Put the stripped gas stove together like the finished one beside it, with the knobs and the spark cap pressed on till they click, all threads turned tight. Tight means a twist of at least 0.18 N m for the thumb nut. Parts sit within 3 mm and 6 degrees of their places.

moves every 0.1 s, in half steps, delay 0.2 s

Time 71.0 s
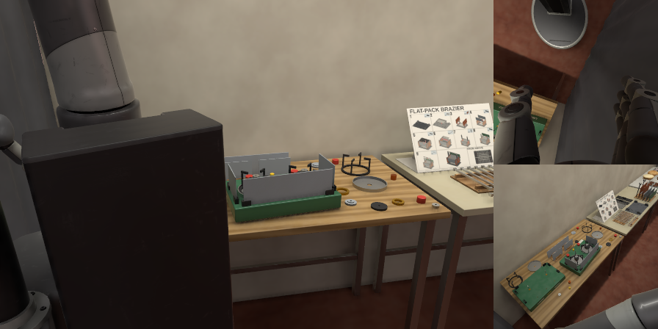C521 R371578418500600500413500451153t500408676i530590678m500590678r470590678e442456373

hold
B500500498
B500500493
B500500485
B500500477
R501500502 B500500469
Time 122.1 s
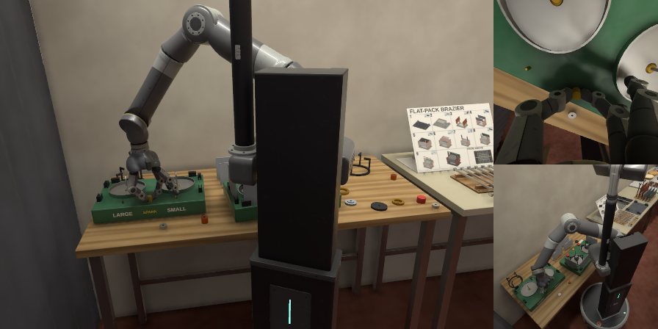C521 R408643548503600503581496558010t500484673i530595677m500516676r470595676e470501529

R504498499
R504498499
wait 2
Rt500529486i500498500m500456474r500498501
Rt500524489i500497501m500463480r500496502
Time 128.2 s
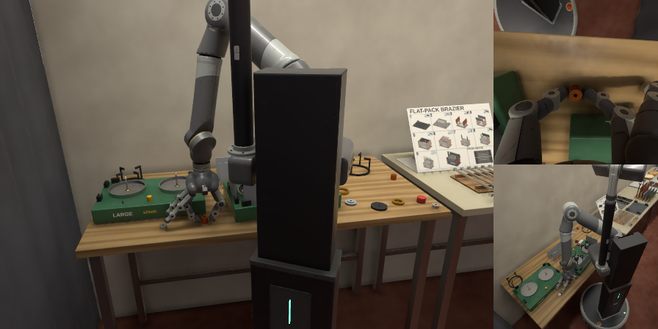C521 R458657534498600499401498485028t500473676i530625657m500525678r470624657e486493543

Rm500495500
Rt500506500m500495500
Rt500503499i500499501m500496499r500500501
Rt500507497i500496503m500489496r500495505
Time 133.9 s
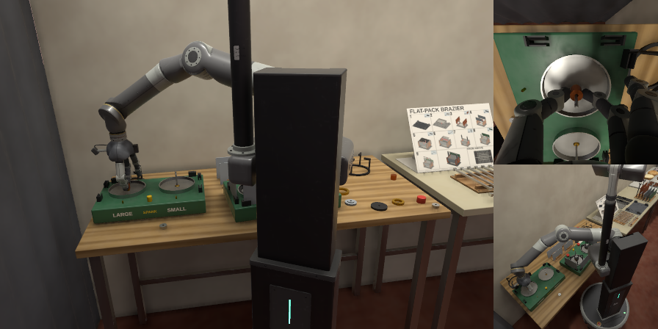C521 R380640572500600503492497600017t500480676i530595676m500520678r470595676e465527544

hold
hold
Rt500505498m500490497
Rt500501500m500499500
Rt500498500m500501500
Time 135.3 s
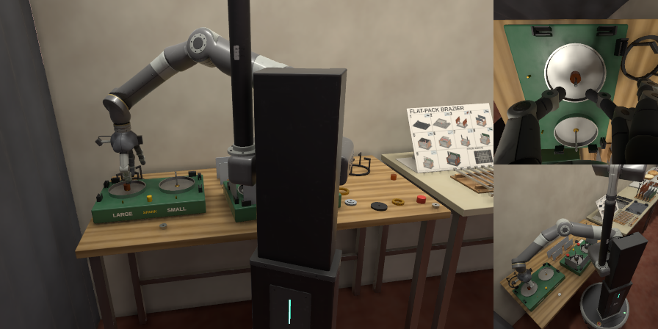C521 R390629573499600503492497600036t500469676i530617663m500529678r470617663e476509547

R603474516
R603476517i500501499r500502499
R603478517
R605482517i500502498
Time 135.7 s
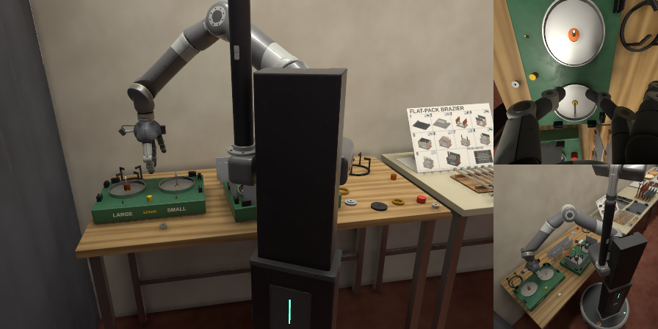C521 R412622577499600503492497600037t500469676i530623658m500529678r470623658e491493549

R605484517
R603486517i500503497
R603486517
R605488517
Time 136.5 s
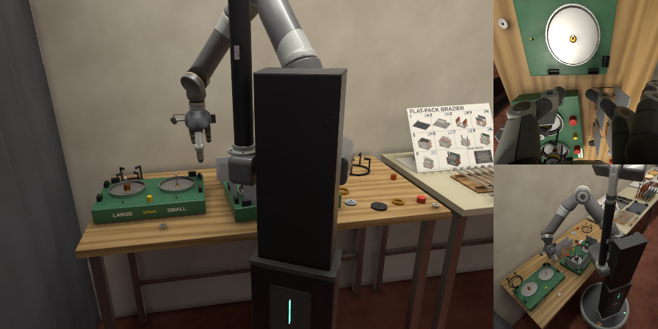C521 R456616584499600503492497600037t500469676i530622659m500529678r470625657e516476546

R605492517
R603492517
R605494517
R605496517
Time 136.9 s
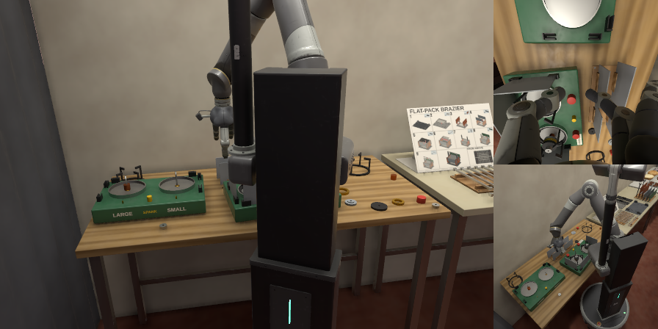C521 R479614588499600503491497600037t500469676i530622659m500529678r470625657e530471543

R603494517
R603494517
R605496517
R605496517
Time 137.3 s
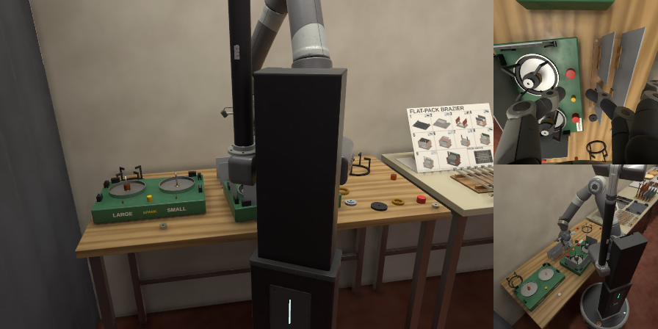C521 R502612591499600503491497600037t500469676i530622659m500529678r470625657e540467539

R605496517
R604498519
R604498519500500500500
R605498517
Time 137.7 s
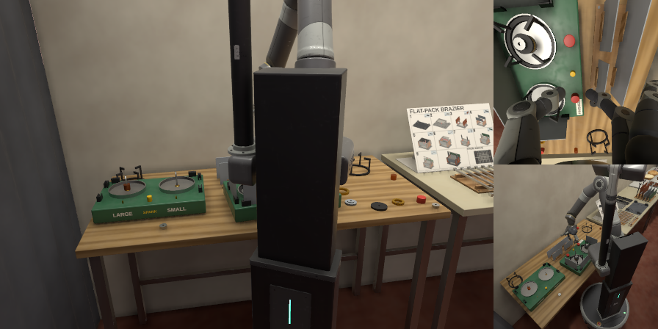C521 R526611595499600503491497600037t500469676i530622659m500529678r470625657e550466536

R607498516
R605500517
R603500517
R604500519
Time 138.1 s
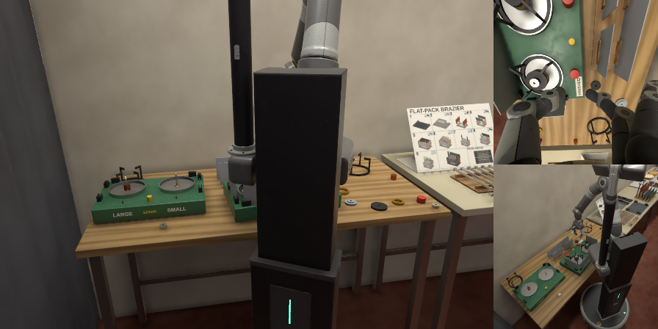C521 R549611599499600503490497600037t500469676i530622659m500529678r470625657e559466534

R605500517e549514502
R605500517
R605502517
R603502517
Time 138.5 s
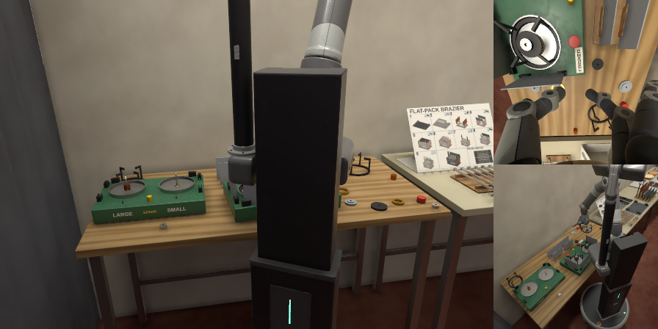C521 R575611603499600502490498600037t500469676i530622659m500529678r470625657e572470535

R603502517
R606504519501498497500
R607504516
R605504517
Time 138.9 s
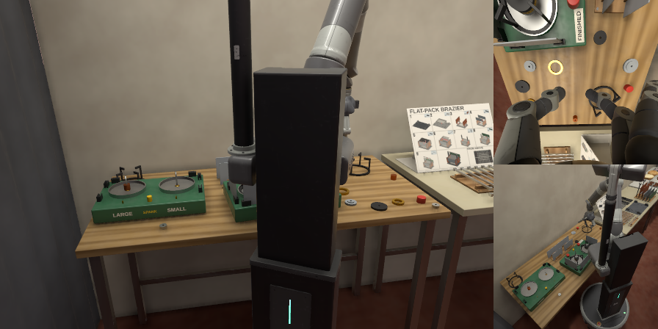C521 R595612606499600502490498600037t500469676i530622659m500529678r470625657e580473536

R603506517
R603508517
R605510517500500500500
R603510517
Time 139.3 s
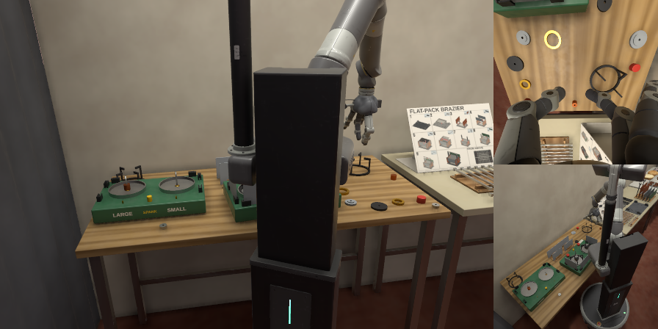C521 R619613610500600503489497599037t500469676i530622659m500529678r470625657e591480538

R603514517
R599520517
R585538513
R565558511
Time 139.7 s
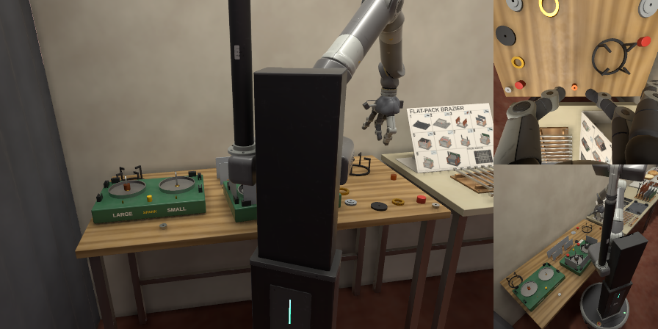C521 R642615614499600502489498599037t500469676i530622659m500529678r470625657e602491541

R534582507
R510598503e528556514
R496594501
R496580499
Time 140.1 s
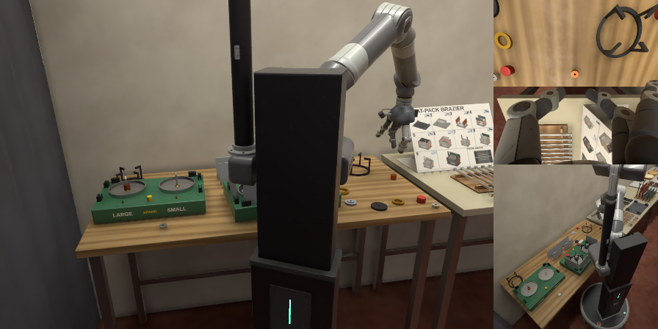C521 R656628616499600502490498599037t500469676i530622659m500529678r470625657e610505546

R496556501
R498536501
R500516500
hold
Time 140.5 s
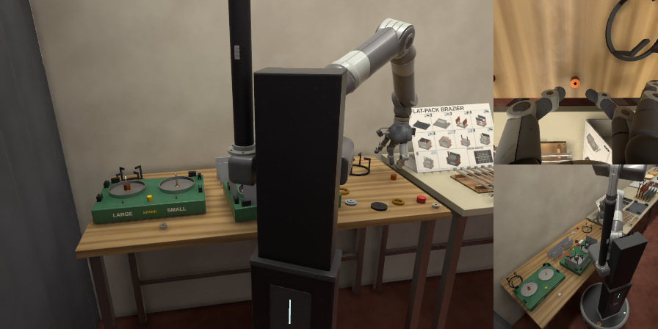C521 R656645616499600502489498599037t500469676i530622659m500529678r470625657e614515549

R498500501
hold
hold
hold
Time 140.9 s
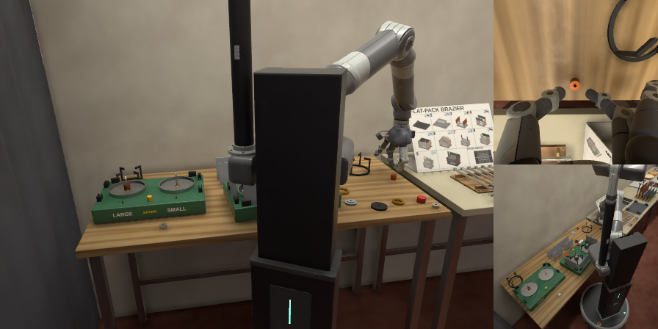C521 R656647616500600502489498599037t500469676i530622659m500529678r470625657e615516549

R500510500
R500520500
R499526498
R502524499
R500526500
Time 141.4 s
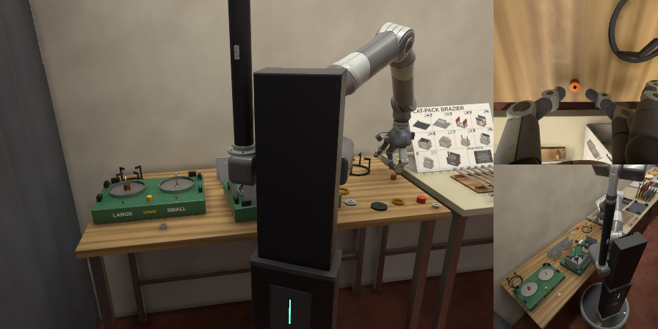C521 R656650616499600502489498599037t500469676i530622659m500529678r470625657e615519550

R500524500
R500520500
R500516500
hold
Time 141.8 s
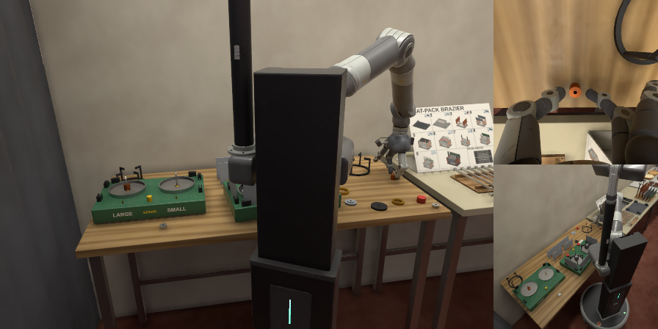C521 R656655616499600502489498599037t500469676i530622659m500529678r470625657e616522551

R500502500
hold
hold
Rt500505500i500502498m500495500
Rt500506500m500494500
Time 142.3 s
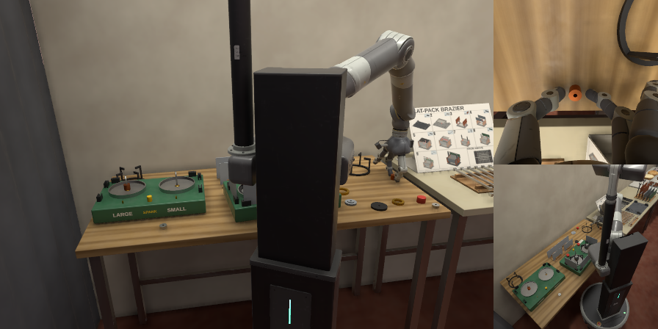C521 R656657616500600502489498599037t500469676i530622659m500529678r470625657e616523551

hold
Rt500506500i500503497m500494500
Rt500506500m500494500
Rm500494500
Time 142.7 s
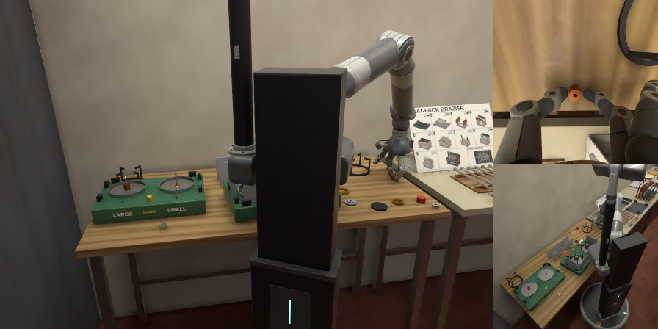C521 R656657616500600502489498599026t500474676i530621660m500523678r470625657e616523551

Rt500506500m500494500
Rt500504498i500503497m500493497r500499501
Rt500508496i500499500m500487494r500495504
Rt500511495i500495504m500481491r500493506
R500498500i500493505m500482493r500493506
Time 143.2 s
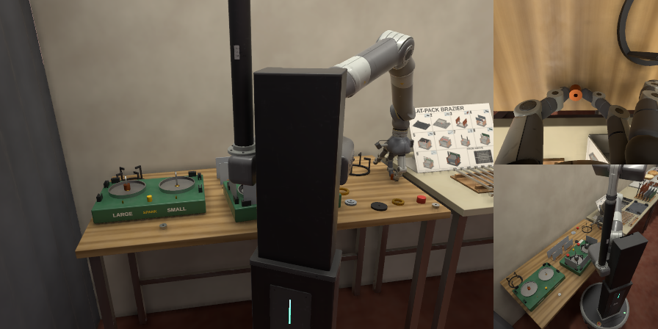C521 R656657616500600502489497599018t500478676i530620661m500519679r470624657e616523551

R500490500t500512496i500495504r500492506
R500482500i500497502r500492506
R500470500i500499500r500492506
R497456499i500499501m500482493r500492505
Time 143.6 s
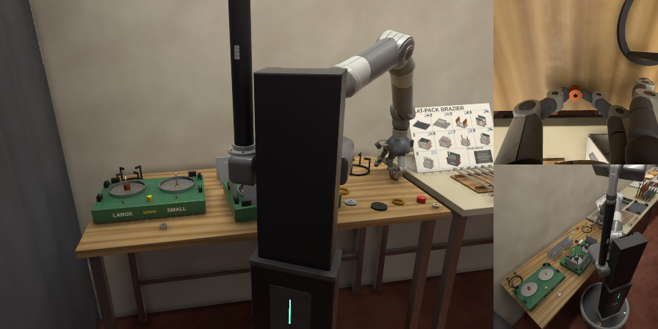C521 R656657616500600502489498599017t500478676i530610669m500518678r470617664e616523551

R495432498t500511496i500496502r500492505
R487410498500498500500i500494503r500495503
R462410494i500496502r500494503
R435422489i500495503
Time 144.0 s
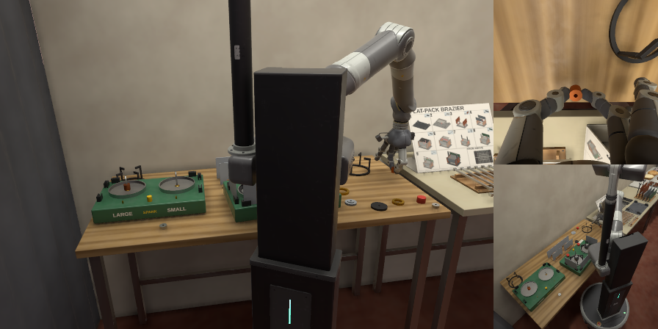C521 R656647616500600503489497599017t500479676i530608670m500519678r470606671e614515549

R415438487i500494503
R406450486i500495503r500495502
R404460484498498501500
R401466483i500498501r500495502
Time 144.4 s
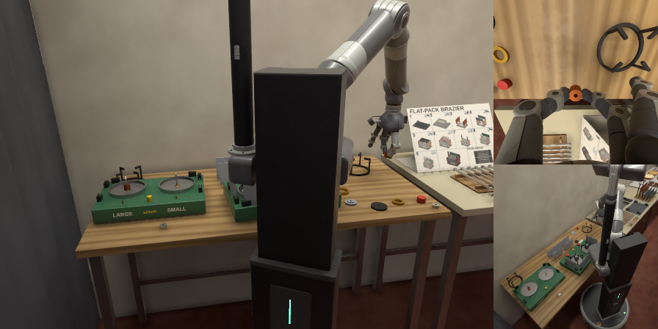C521 R643629614500600503488497599017t500479676i530601674m500519678r470601674e606498544

R399470482
R397472483
R397476483499498503500
R397480483
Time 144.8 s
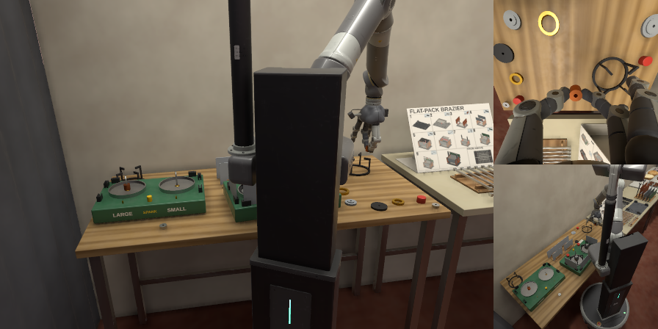C521 R619621610500600503488497599017t500479676i530597676m500518678r470595676e591482541

R399482482e455468486
R397482483e455470486
R397484483500498500500e452472489
R397486483
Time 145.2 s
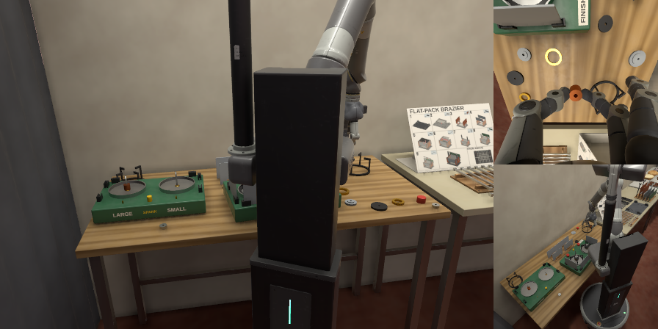C521 R599617606500600503487497599017t500479676i530597676m500518678r470595676e583476538

R397488483
R397488483499498503500
R397490483
R395490483
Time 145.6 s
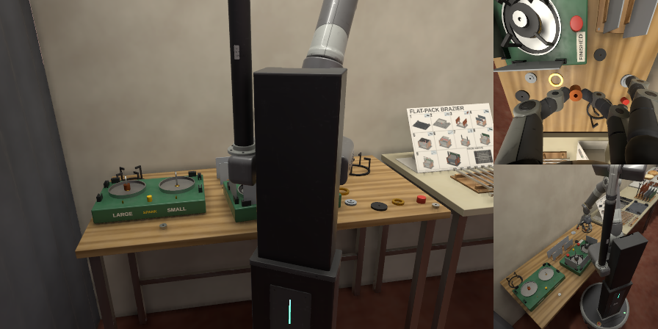C521 R573613602500600503486497599017t500479676i530597676m500518678r470595676e569469535

R395492483
R397492483498498501500
R397492483
R397494483
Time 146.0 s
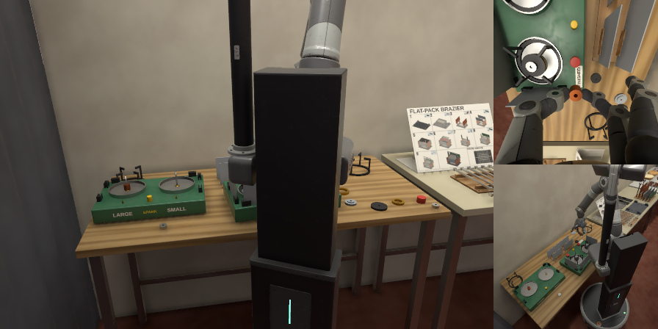C521 R549611598500600503485497599017t500479676i530597676m500518678r470595676e558466534

R394496481
R395496483500498500500
R397496483
R397496483501498502500
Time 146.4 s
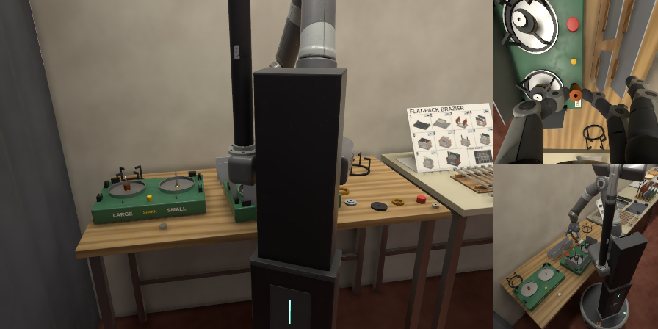C521 R529610595500600502484498599017t500479676i530597676m500518678r470595676e551465535

R395496483
R397498483
R396500481
R395500483501498502500
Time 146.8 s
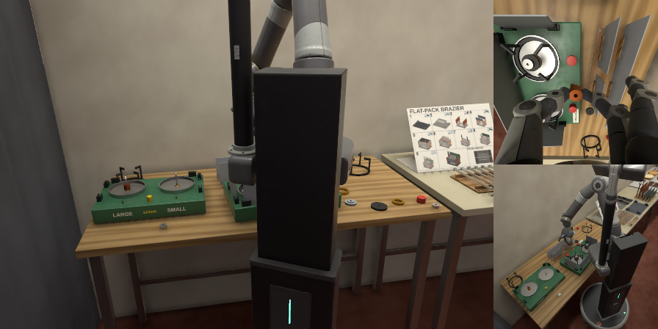C521 R503609591500600503483497599017t500479676i530597676m500518678r470595676e540466537

R395502483
R396502481e458520525
R397504483500498500500
R397504483
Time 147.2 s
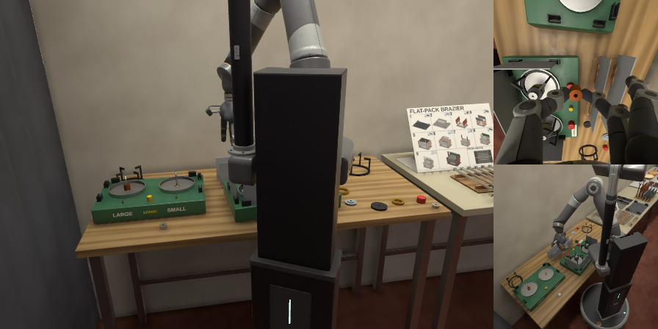C521 R483610588500600503482497598017t500479676i530597676m500518678r470595676e532468540

R396506481
R394506481501498502500
R397510483
R399512484
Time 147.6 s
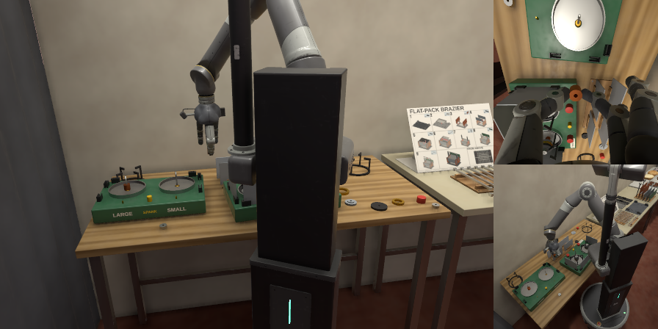C521 R459611584500600503482497598017t500479676i530597676m500518678r470595676e521474545

R399518482501498502500
R406526484
R437536490
R473542495
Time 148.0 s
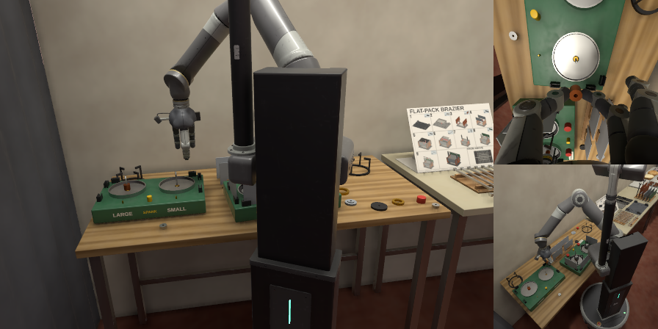C521 R434615580500600503480498598017t500479676i530597676m500518678r470595676e503485549

R496536499
R502524499501498502500
R500512500
hold
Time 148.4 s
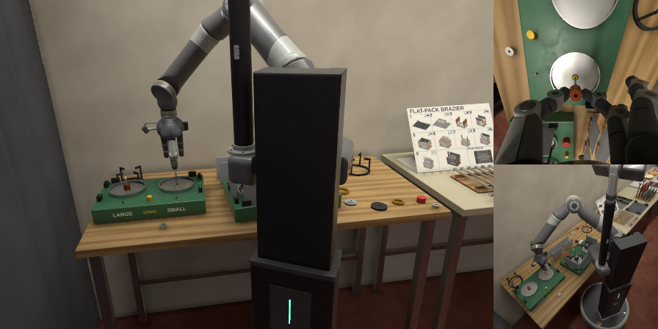C521 R427623579500600503480497598017t500479676i530597676m500518678r470595676e498490551

hold
hold
hold
R502502499
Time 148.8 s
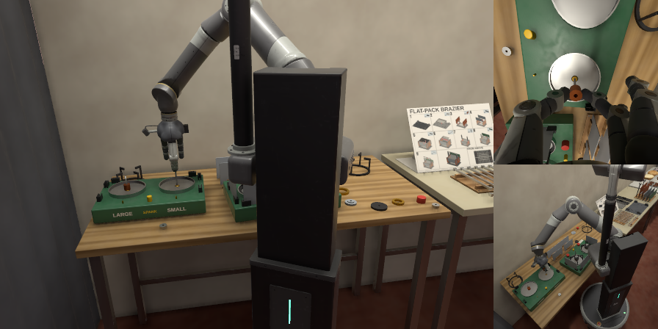C521 R427624579499600503479497598017t500479676i530597676m500518678r470595676e498490552

R502506499
R502510499
R500514500
R500522500
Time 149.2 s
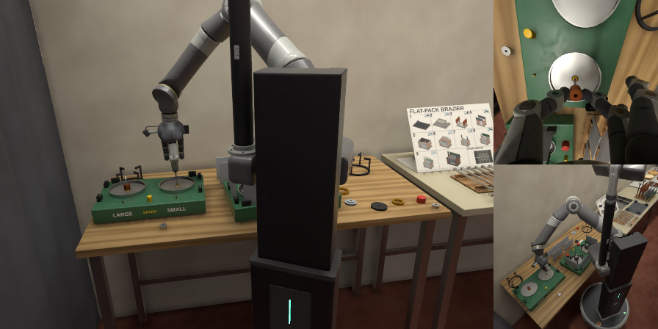C521 R428625579499600503480497598017t500479676i530597676m500518678r470595676e498490552

R500528500
R502530499
R500532500
R500532500
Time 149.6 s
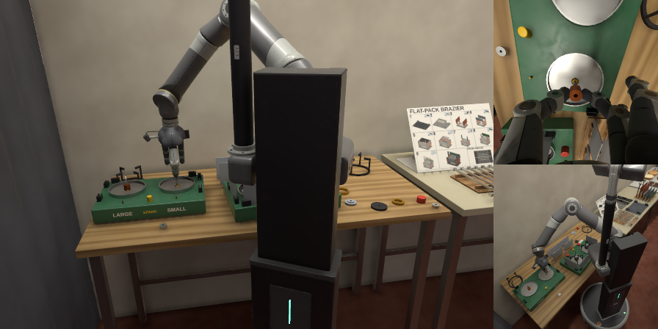C521 R428630579499600503479497598017t500479676i530597676m500518678r470595676e496493553

R500530500
R502526499
R502522499
R502516499
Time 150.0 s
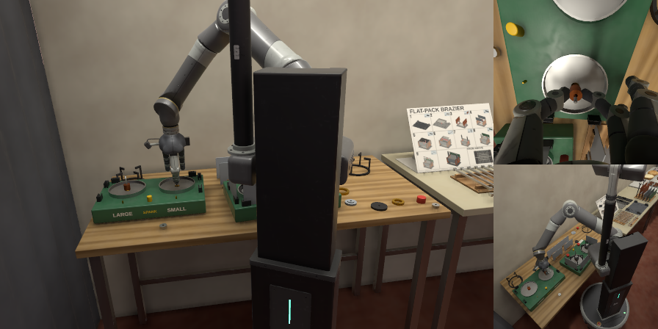C521 R427637579499600503479497598017t500479676i530597676m500518678r470595676e493497555

R500508500
hold
R500500500
hold
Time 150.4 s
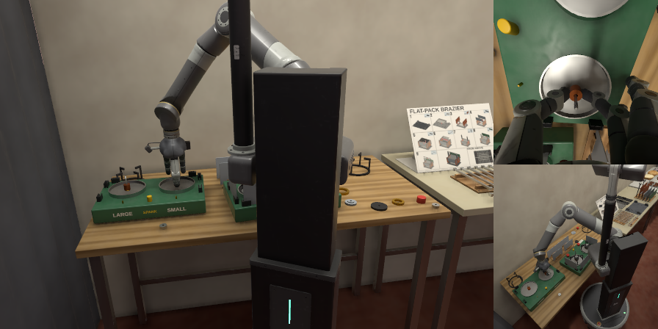C521 R428640579499600503480497598017t500479676i530597676m500518678r470595676e492499555

hold
Rt500508497i500499500m500486495
Rt500503499i500499500m500495498
Rt500499500i500501500m500501500
R502496499t500498500i500501500m500502500
R502488499t500497500m500503500
R500476500t500496500m500504500
R500456500t500488500i500513492m500512500r500514493
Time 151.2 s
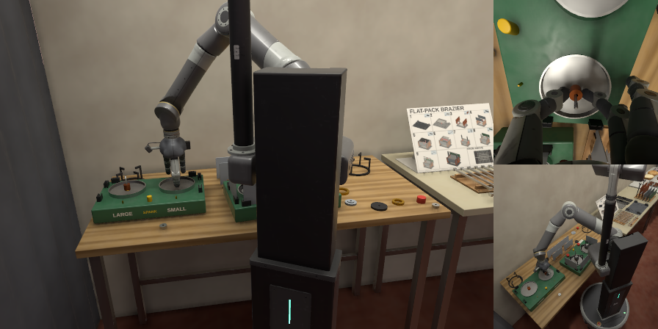C521 R428640579499600503479497598021t500477676i530598676m500521678r470595676e492499555

R500438500i500516491r500520489e526468491
R502416499500502500500t500492500i500516490r500522486
R508404499499504498500i500514490r500515489
R544422498499510498500i500510492r500511491
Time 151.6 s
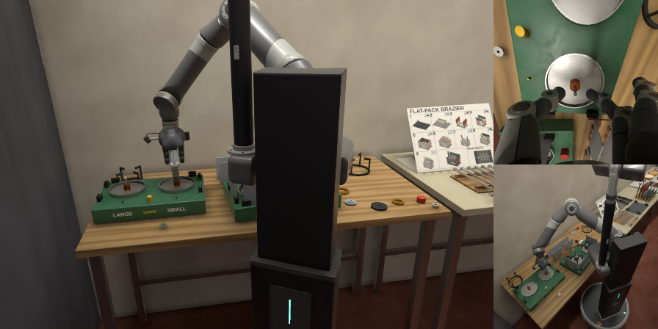C521 R428629579499600503480497598041t500467676i530610669m500531678r470610669e496493554

R582450493498516501500t500499500i500509492r500507494
R606470495498520501500i500506495
R611480498499520498500
R609488498499520498500i500502498r500501499
